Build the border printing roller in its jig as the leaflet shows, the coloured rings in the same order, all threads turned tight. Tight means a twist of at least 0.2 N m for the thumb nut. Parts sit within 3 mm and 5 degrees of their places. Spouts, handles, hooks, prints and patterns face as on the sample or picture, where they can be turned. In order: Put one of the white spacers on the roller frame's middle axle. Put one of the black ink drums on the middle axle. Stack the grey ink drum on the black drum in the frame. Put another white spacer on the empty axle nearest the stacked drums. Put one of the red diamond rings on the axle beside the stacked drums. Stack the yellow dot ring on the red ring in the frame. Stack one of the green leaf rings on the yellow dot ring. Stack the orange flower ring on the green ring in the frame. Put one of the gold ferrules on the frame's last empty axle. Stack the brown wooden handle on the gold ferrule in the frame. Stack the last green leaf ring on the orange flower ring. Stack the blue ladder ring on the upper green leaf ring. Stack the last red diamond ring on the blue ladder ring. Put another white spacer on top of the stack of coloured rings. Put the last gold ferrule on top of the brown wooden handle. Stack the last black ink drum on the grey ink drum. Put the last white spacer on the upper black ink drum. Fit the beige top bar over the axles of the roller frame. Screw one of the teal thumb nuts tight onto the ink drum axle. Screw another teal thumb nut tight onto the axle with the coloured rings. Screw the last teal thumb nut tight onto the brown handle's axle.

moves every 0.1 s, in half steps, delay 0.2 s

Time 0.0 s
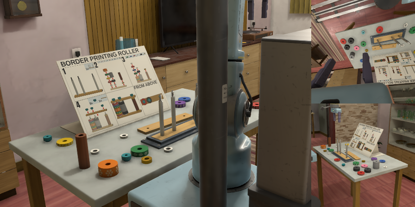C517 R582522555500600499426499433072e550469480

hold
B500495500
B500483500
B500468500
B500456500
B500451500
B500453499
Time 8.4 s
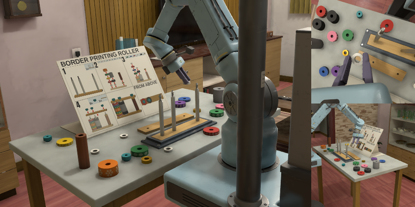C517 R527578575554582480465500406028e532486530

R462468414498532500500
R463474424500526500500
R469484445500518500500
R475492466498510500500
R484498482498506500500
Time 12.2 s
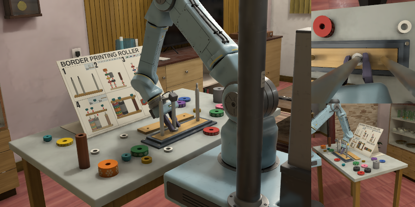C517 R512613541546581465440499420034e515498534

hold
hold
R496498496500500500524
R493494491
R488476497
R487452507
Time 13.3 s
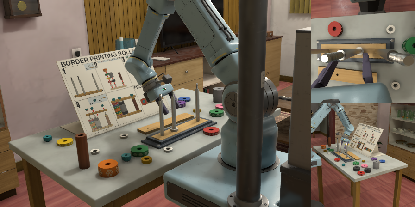C517 R507592544546582465440500420065e521487525

R515426550500498500500
R535458558500494500500
R552492561498492500500
R566524563498492500500e522516538
R573544561500492500500e522522544
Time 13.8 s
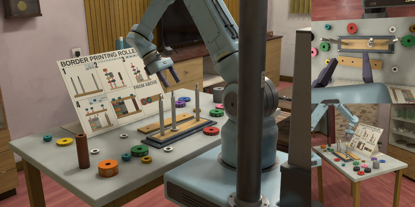C517 R513577558547582466443499418065e528484524

R577550559500490500500e520524544
R577546557500490500500e520524542
R581542560502490498500e522524540
R581538562502488498500
R581534562500488500500
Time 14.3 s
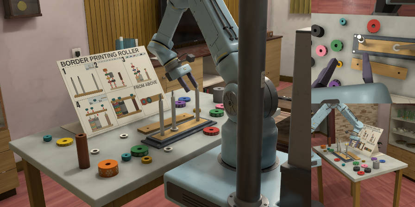C517 R534589575550582470450499413065e534491536

R583532562500488500500
R583530562502488500500
R585526562502490500500
R584524564500490500500
R584524566500490500500
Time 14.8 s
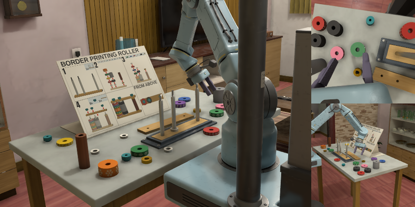C517 R556597592552582476460499409065e542498547

R582524566502490500500
R580522564502490500500
R569520561500492500500
R559516556500494500500
R542512540
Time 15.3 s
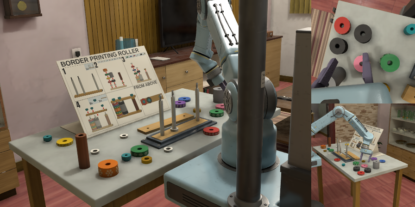C517 R578604610554582480468498405065e552509557

R526508527502498500500
R510504517
R507502513500498498500
hold
hold
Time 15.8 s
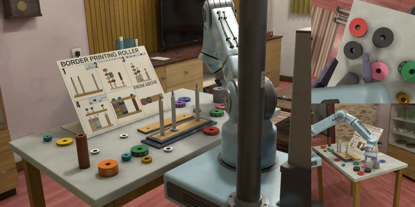C517 R585606617555582482470499405065e555515561

hold
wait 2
R508516497
R517532494
R521542494500500502500
R517540494
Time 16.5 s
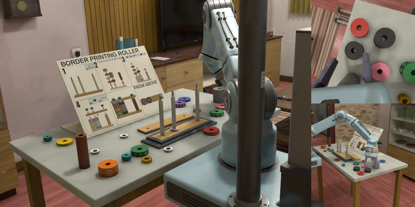C517 R586608617555582482470499405065e556517562

R511534495e513516509
R506524499e511512507
R504512498
R502504500
hold
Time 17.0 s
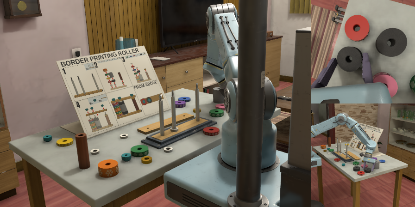C517 R590617616554582482470499405065e559520564

hold
R500500500500500500486
hold
hold
hold
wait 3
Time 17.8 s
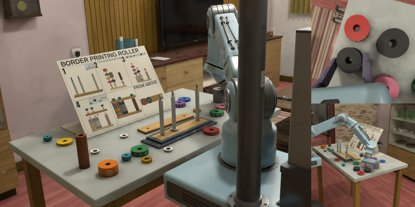C517 R590617616554582482470499405055e559521564

hold
R493486491500504500496
R484468482500512500500
R467450469500522500500
R454442457500530500500
R442434452500536500500
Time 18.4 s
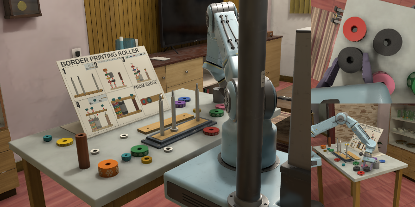C517 R587613613553582479464499407054e557516562

R434432450500540500500
R432436451498544500500
R432438451498546500500
R430440451498548500500
R430444451498548500500
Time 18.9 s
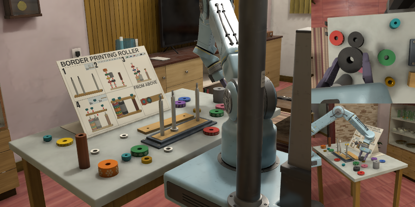C517 R571595600542582461433499426054e550504553

R432448453500548500500
R434452454500548500500
R434456452498550502500
R434460454498548502500
R432462449500548500500
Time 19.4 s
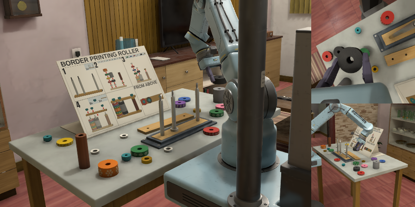C517 R553581587522582447407500462054e546494544

R431466447500548500500
R431470445500548500500
R429474441500548500500
R426478435498546502500
R428482435498544502500
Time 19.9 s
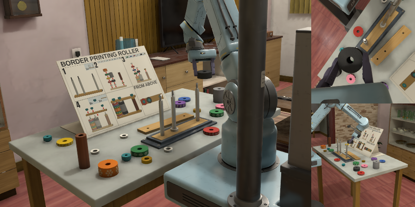C517 R534571573496582443400500507054e543484532

R433490439500538500500
R445496449500530500500
R459502464500522500500
R474504475500512500500
R485506485500506500500
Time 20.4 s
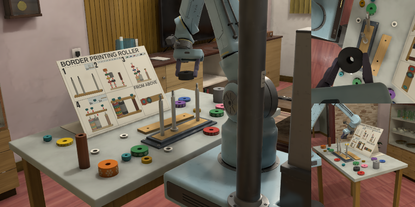C517 R516568556477582447409500541054e541477519

R491506493500504500500
hold
hold
hold
hold
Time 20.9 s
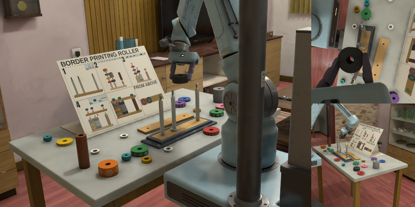C517 R513570554474582448411501546054e540476518

hold
R487502489
R474504475
R469510469
R471520471
R478530482
R491534493
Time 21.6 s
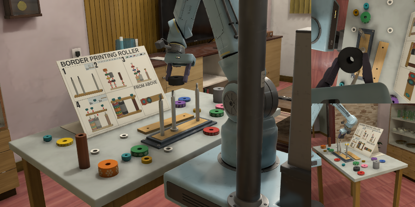C517 R508571548474582448411501546054e538476515

R498534500
R500532500
R500534500
R502538500
R502554500
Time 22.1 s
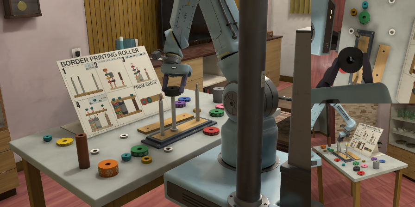C517 R506580547474582448411501546054e535479520

R500568500
R500574500
R500574500
R500570500
R500560500
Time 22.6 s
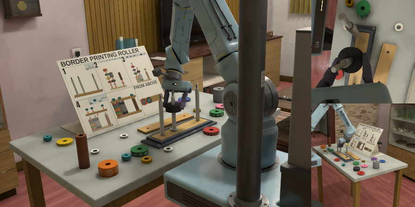C517 R506597547474581448411501546054e529488531

R500544500
R500526500
R502512500
hold
hold
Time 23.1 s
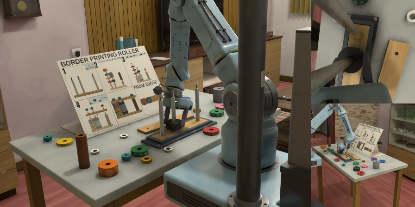C517 R506610546474582448411501546054e527495538

hold
R500500500500500500514
hold
hold
hold
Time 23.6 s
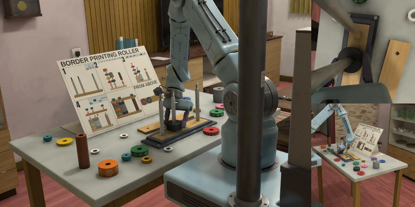C517 R506610547474582448411500546068e527495538

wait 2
R494498501
R489494505
R495478510
R502460518
R506454539500492500500
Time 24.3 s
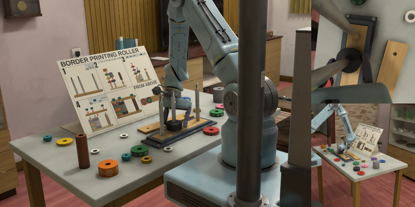C517 R505608548474582448411501546068e527494537

R506458561500480500500
R506468581500470500500
R507476593500464500500
R517484594500460500500
R532490587500456500500
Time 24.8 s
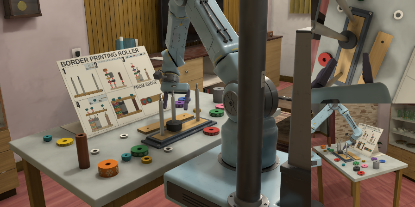C517 R507598566485582444404500526068e529496540

R544492583500456500500
R553494575500456500500
R558494566500456500500
R562496562500456500500
R565498560500456500500
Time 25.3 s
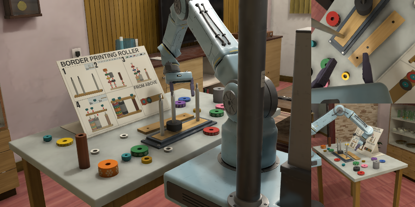C517 R519595588509581443401500485068e532507552

R569496559500456500500
R571496557500456500500
R575498557500456500500
R579500562500454500500
R580498566500456500500
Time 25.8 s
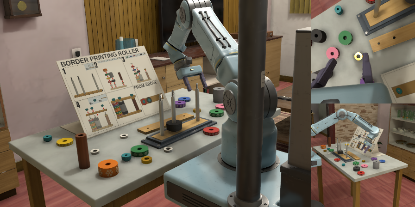C517 R538594604531581451416499446068e537515558

R578500570500456500500
R573502573500460500500
R565504574502464500500
R552506569502470500500
R529508553500478500500
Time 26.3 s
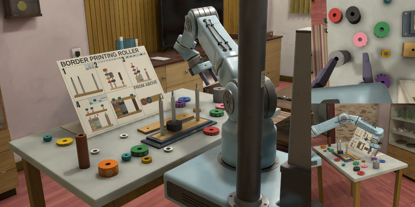C517 R559594624547582466443499418068e543524565

R512510539500488500500
R502508524502492500500
R497506514
R497502508500498500500
hold
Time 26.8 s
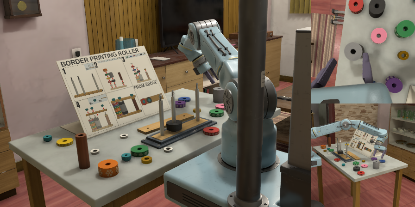C517 R563596633551582473454499411068e545534569

R500500500
hold
hold
R507514495500500500497
R515530491
R519540492
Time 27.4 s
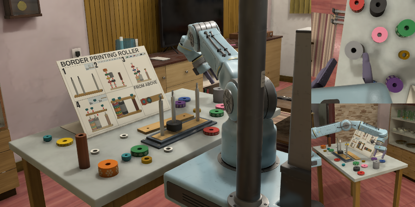C517 R563597634551582473454499411068e545535569

R515540491
R511534493
R508526497
R504514498
hold
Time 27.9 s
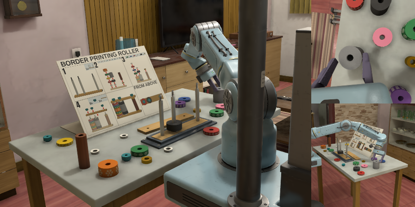C517 R567606632551582473454499411065e547536569

hold
hold
R500500500500500500486
hold
hold
hold
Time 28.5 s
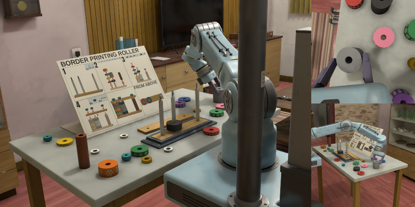C517 R567608631551582473454499411063e547536569

hold
hold
R493484493500500500496
R482466482
R469448463502504500500
R459438448500510500500
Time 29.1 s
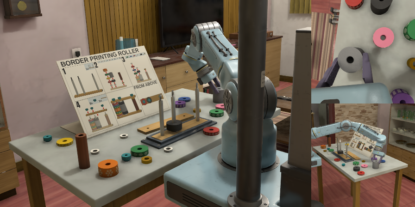C517 R566605630551582473454499411055e546532568

R452432435500514500500
R450436429500516500500
R451436425498518500500e488428453
R449440425498522500500
R447442423500524500500
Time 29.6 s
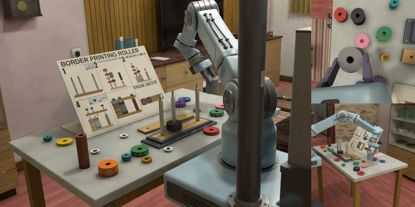C517 R554588614548582468445500417054e541510556

R445446422500524500500
R443448420498524500500
R441452418498524500500
R441456418500524500500
R440458416500524500500
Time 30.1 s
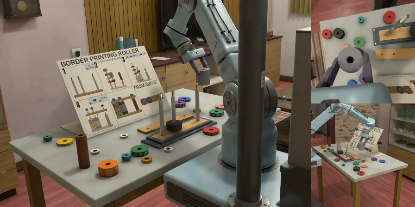C517 R539573593540582458428500430054e537494541

R439462418498524500500
R438464416498524500500
R440468414500522502500
R440472412500522502500
R447480419500518500500
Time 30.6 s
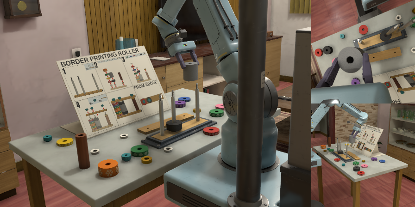C517 R523563570530582451415500448054e535482526

R458488432498514500500
R471496449498510500500
R483500466500506500500
R492504479
R495504485
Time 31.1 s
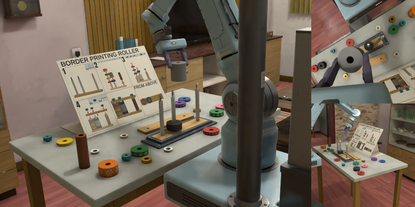C517 R512559551523581447408500460054e535477515

hold
hold
R500500502500502500500
hold
hold
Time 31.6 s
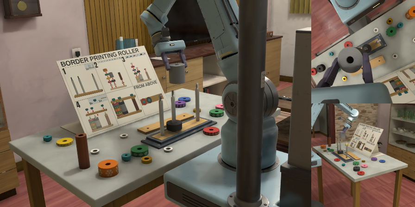C517 R511560549523582447408500461054e535476514

hold
R491502485
R483506470
R477514466
R481526470
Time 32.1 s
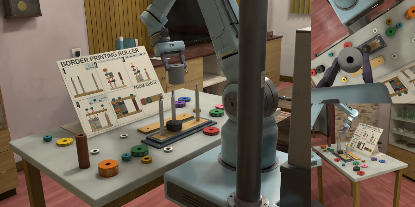C517 R509560545522582447408500461054e534476513

R488532483
R497532494
R500532500
R500534500
R500540500
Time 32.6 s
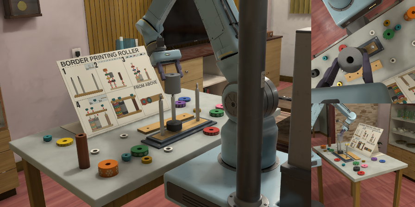C517 R507568541522581447408500461054e531477514

R500548500
R500562500
R500572502
R500570500
R500560500
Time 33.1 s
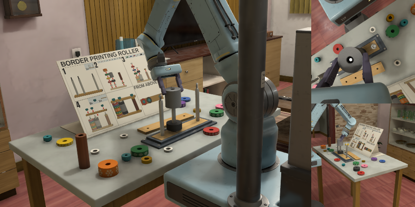C517 R507584541523581446408500461054e526483521

R500546500
R500528502
R500512500
hold
hold
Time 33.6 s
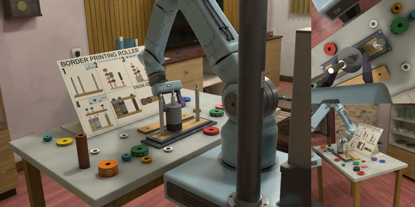C517 R507595541522582447408500462054e522488526

hold
R500500500500500500514
hold
hold
hold
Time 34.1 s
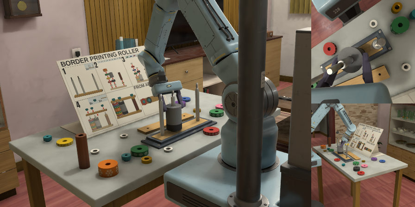C517 R507595541522582447408500462063e522488526

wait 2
R494498497
R488496499
R482498516
R480500536500496500500
R470506543500486500500
